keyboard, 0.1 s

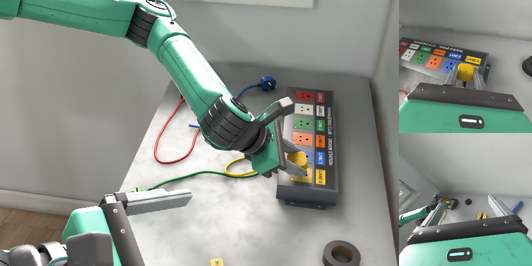R -2 378 306, 82 30 48, 39 32 -86, 110. L 193 644 743, 73 65 21, 2 29 -96, 35. Camera 1514, -1 61 79, 100 1 0

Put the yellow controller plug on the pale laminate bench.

L> r8 x10
